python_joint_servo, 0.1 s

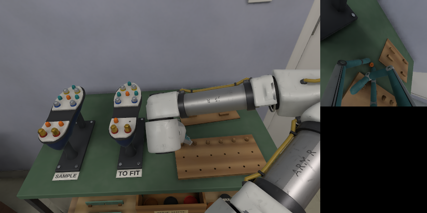R joints 146 53 -120 140 -121 82 -16, 579 -219 17, 67 -18 -72, 12 -93 35, 43, tips 0 -19 199, -38 -22 122, -17 10 199. Torso joints 122. Base. Camera 87 -177 590, 74 3 -67, -2 -100 -6
arm.servo_j([2.540, 0.921, -2.098, 2.440, -2.114, 1.429, -0.277])
arm.gripper.move(0.043)
arm.move_thumb(0.000, -0.019, 0.199)
arm.move_index(-0.038, -0.022, 0.122)
arm.move_middle(-0.017, 0.010, 0.199)
torso.move(0.122)
base.move(0.000, 0.000, 0.000)

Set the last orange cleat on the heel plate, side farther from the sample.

arm.servo_j([2.543, 0.922, -2.096, 2.440, -2.105, 1.431, -0.281])
arm.gripper.move(0.045)
arm.move_thumb(0.000, -0.023, 0.200)
arm.move_middle(-0.016, 0.010, 0.200)
